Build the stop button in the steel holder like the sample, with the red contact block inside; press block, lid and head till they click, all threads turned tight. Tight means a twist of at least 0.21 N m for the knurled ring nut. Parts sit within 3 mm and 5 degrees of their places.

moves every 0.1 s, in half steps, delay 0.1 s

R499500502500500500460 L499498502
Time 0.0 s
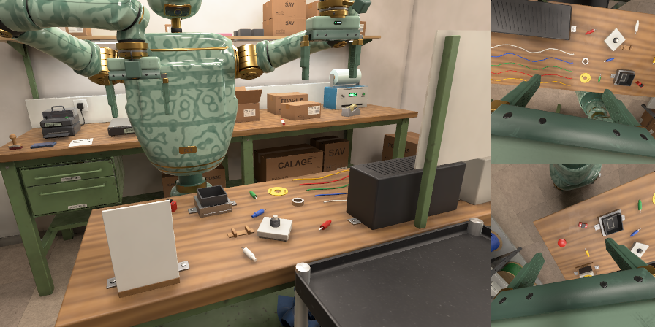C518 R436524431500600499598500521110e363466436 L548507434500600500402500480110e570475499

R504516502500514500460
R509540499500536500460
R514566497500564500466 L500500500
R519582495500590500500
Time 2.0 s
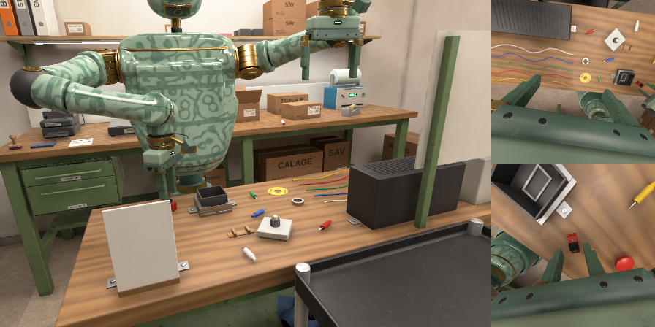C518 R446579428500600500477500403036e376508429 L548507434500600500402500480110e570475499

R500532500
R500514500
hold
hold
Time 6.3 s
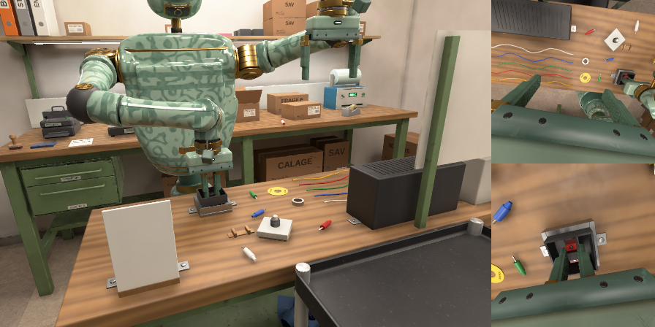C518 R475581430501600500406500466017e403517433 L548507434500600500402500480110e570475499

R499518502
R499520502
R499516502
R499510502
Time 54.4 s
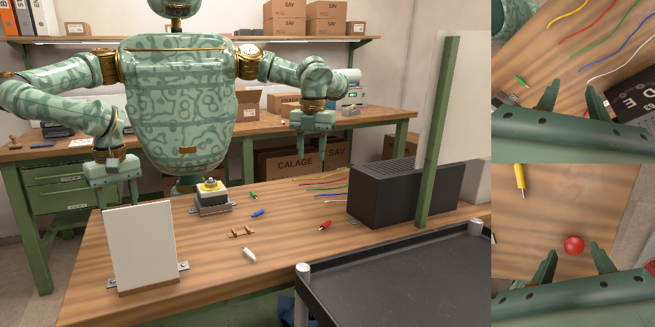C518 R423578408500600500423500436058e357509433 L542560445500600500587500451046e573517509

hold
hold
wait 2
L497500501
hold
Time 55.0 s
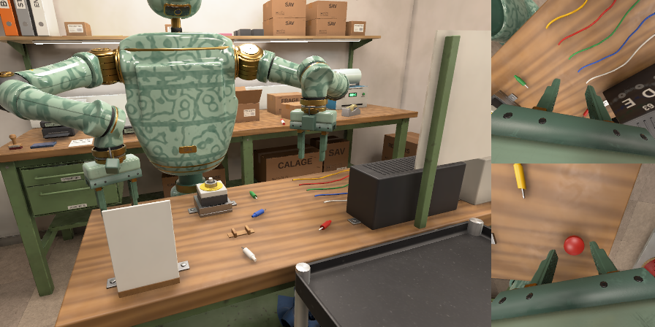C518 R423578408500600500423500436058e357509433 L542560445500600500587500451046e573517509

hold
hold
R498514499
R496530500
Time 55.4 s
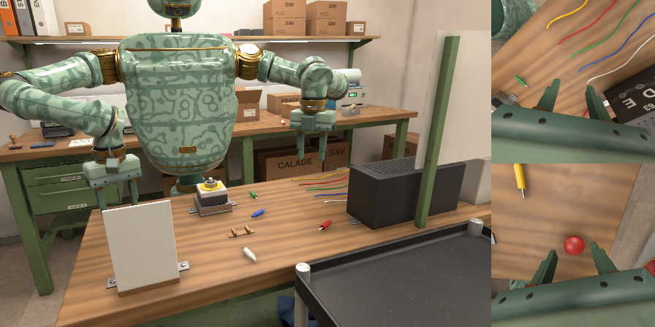C518 R423579408500600500423500436058e357509433 L541560445500600500587500451046e573517509

R497538501
R499536502
R499528502
R499518502
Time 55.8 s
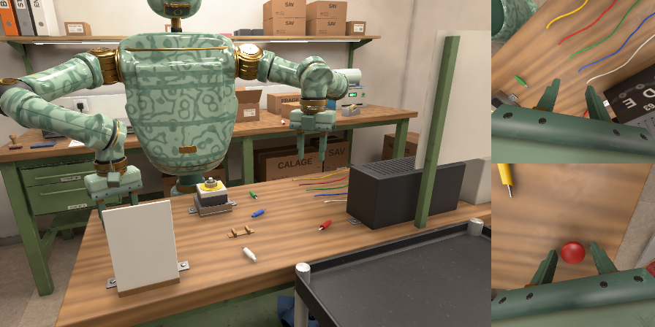C518 R423586408500600500423500436058e358513434 L541560445500600500587500451046e573517509

hold
R500506500
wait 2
R500502500
R500498500500500500460
R500498500500500500460
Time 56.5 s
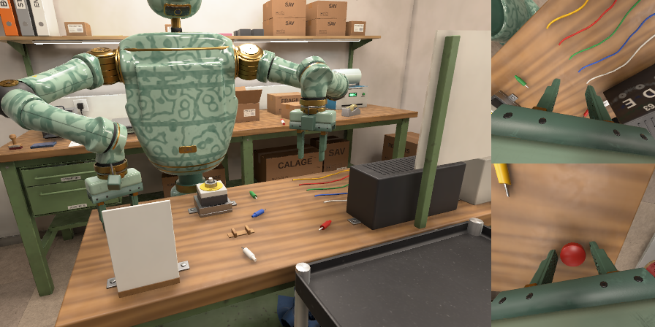C518 R423587408500600500423500436058e358513434 L541560445500600500587500451046e573517509

R500498500500500500460
R499498502500500500490
R499498502500500500490
R500498500500500500490
hold
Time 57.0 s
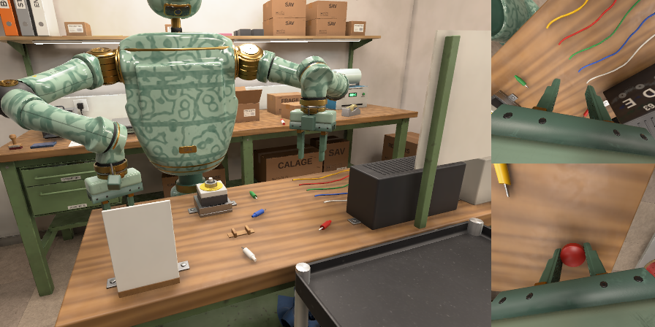C518 R423586408500600500423500436038e358513434 L541560445500600500587500451046e573517509

hold
hold
R499500502
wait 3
R506472502
R515444506500498500500
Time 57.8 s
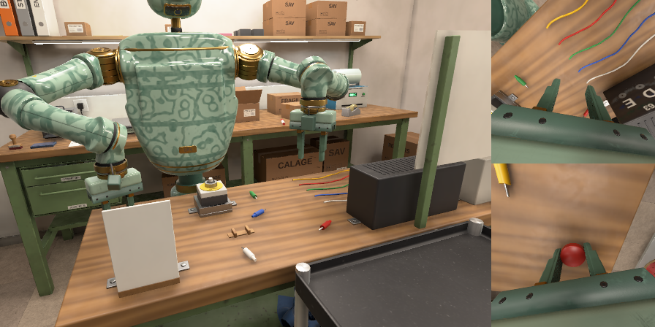C518 R423585408500600500423500436038e358512434 L541560445500600500587500451046e573517509

R539432516500492500500
R562436528499488502500
R579444535499486502500
R584450537497484501500
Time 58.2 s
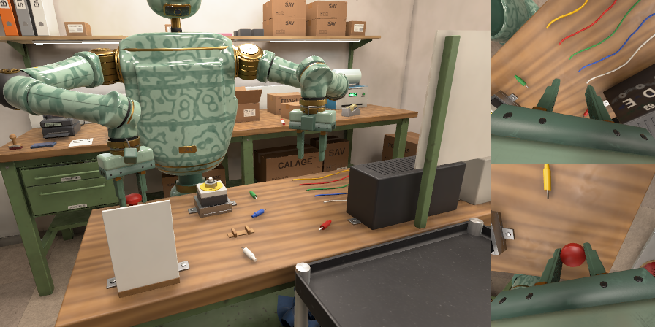C518 R435571413499600499428499430038e365506430 L541560445500600500587500451046e573517509

R587454536497482503500
R589456537496482505500
R590462538494482504500e592482493
R592470539492482503500
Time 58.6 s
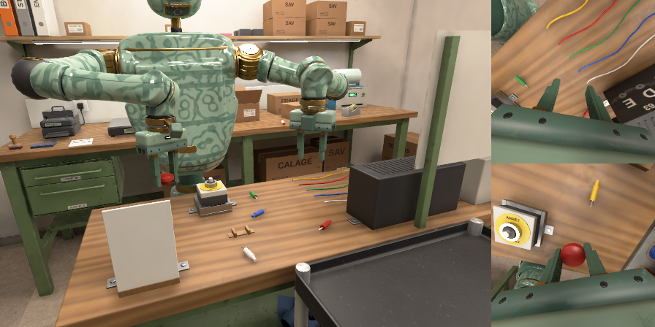C518 R454562421497600496438494422038e384500428 L541560445500600500587500451046e573517509

R592480539491482505500
R590488538491482505500
R574502531491486505500
R550512521495492502500
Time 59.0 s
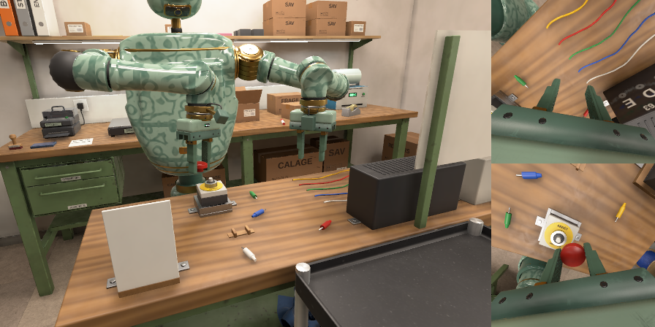C518 R472560429493599489449487415038e404497430 L542560445500600500587500451046e573517509

R524510510497496501500
hold
hold
hold
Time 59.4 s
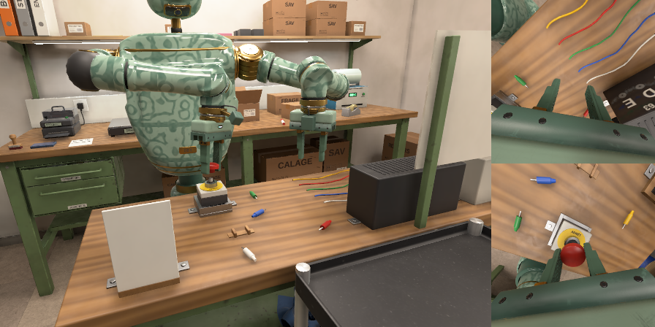C518 R475561430493599488450486414038e408498431 L541560445500600500587500451046e573517509

R497510501
R497520501
R497520501
R499514502501500498500
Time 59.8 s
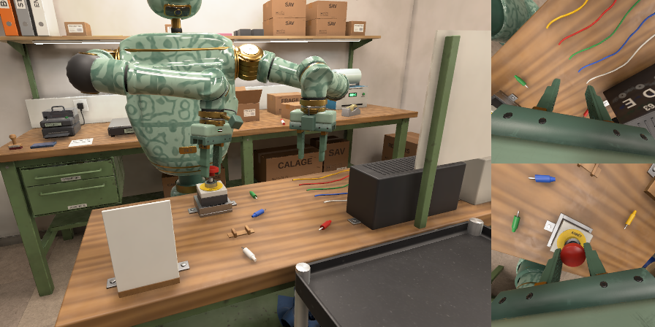C518 R475565430492599488450486415038e408500431 L541560445500600500587500451046e573517509

R497506497
R495502491503500499500
R496502494514500493500
R497504497523500486500
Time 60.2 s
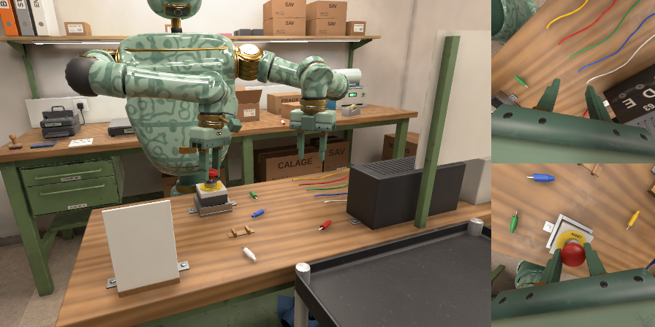C518 R475565429495600493450491414038e406502431 L542560445500600500587500451046e573517509

R498504499517500490500
R499506502506500496500
R501510503
R499514502
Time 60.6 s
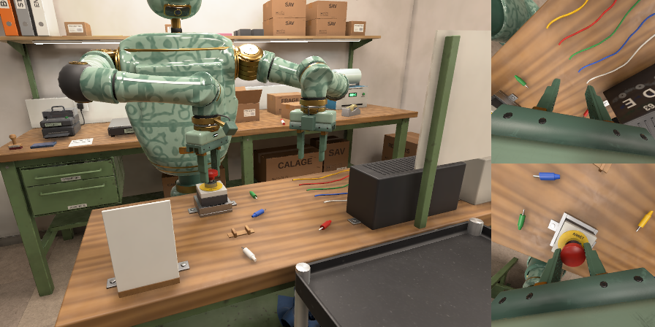C518 R475566430500600500450500414038e403504430 L541560445500600500587500451046e573517509

R499518502
R499522502
hold
hold
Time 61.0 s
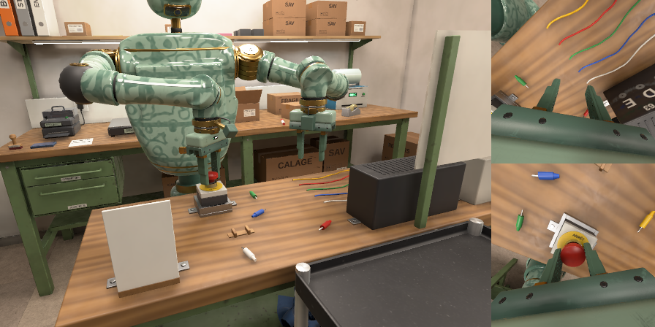C518 R475568430500600500450500414038e403505430 L541560445500600500587500451046e573517509

R499508502
R499502502
hold
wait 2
R499502502500500500518
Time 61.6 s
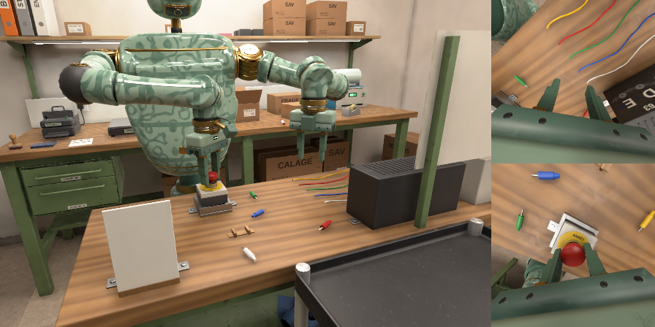C518 R475567430500600500450500414038e403505430 L541560445500600500587500451046e573517509

hold
hold
hold
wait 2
R500470500
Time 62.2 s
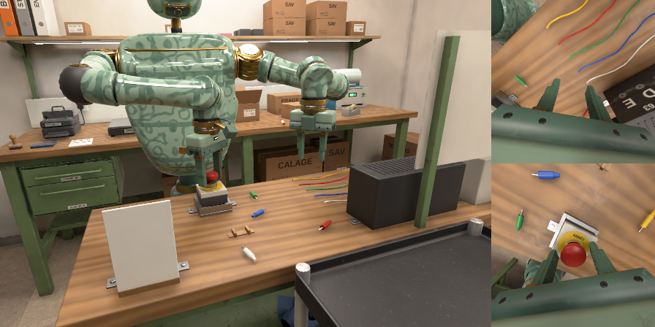C518 R475568430500600500450500414056e403505430 L541560445500600500587500451046e573517509

R496440500
R479424509
R459424520
R443426528e450464490
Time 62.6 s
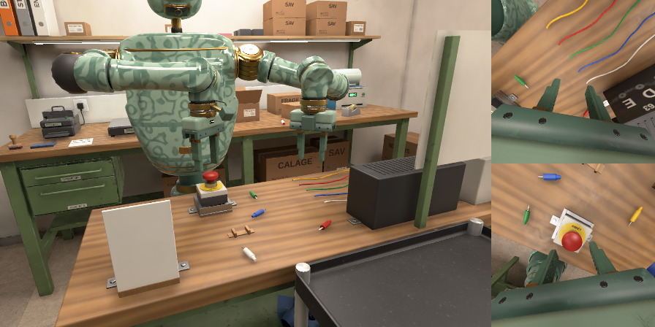C518 R470554431501600500450500413056e398496429 L542560445500600500587500451046e573517509

R435434531
R441448527
R457462521
R476480511
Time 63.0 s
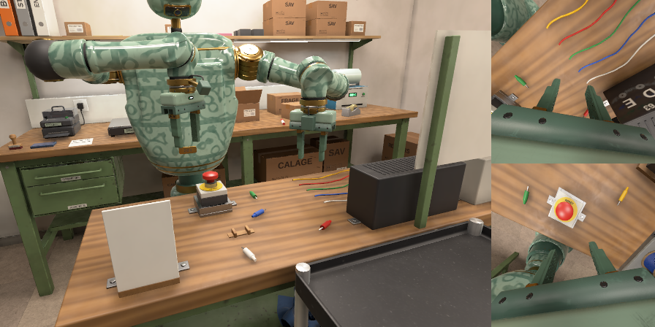C518 R459542437501600500450500413056e387491428 L541560445500600500587500451046e573517509

R491492505
hold
hold
hold
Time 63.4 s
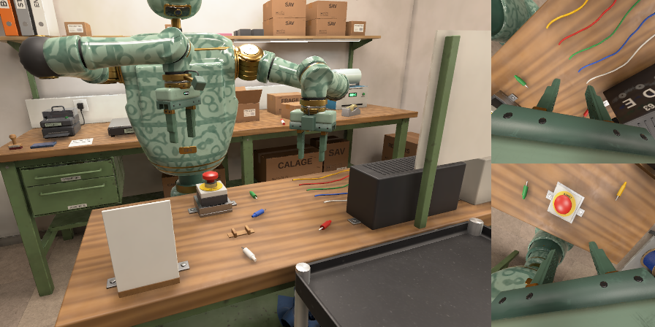C518 R458541437500600500450500413056e386490428 L541560445500600500587500451046e573517509

hold
hold
hold
hold
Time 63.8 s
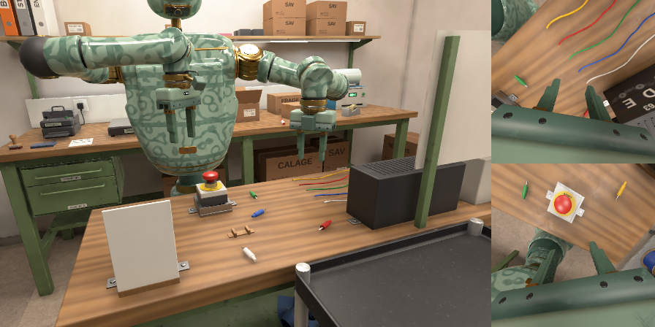C518 R458541437500600500450500413056e386490428 L541560445500600500587500451046e573517509

hold
hold
hold
hold
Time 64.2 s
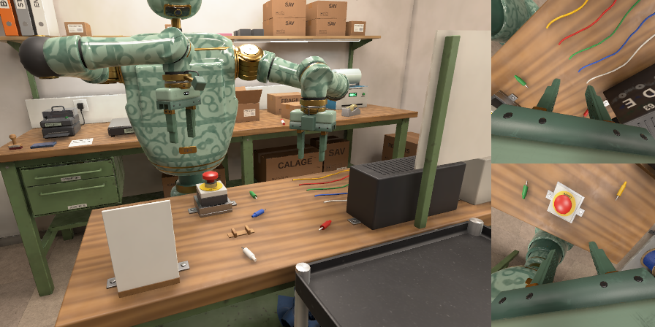C518 R458541437500600500450500413056e386490428 L541560445500600500587500451046e573517509

done
